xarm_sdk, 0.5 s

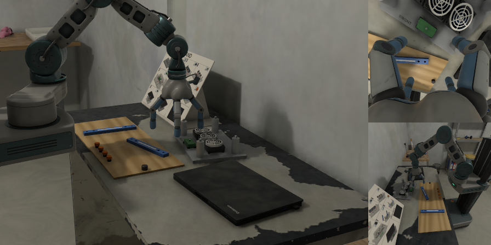R 515 -69 113, 0 0 -100, -51 -86 0, 137, tips 0 -78 158, 78 0 157, 0 79 158, -79 0 157. Base. Camera -310 -1392 641, 51 80 -32, 84 -54 1
arm.set_servo_cartesian([514.8, -69.3, 113.4, 179.9, -0.1, -30.6])
arm.set_gripper_position(728)
arm.move_thumb(0.0, -78.0, 157.5)
arm.move_index(78.2, 0.0, 157.5)
arm.move_middle(0.0, 78.5, 157.6)
arm.move_ring(-79.0, 0.0, 157.5)
base.move(0.0, 0.0, 0.0)

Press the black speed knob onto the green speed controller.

arm.set_servo_cartesian([389.6, -116.8, 113.9, 180.0, 0.1, -53.4])
arm.set_gripper_position(515)
arm.move_thumb(0.0, -55.6, 157.6)
arm.move_index(55.6, 0.0, 157.6)
arm.move_middle(0.0, 57.0, 157.7)
arm.move_ring(-56.4, 0.0, 157.6)
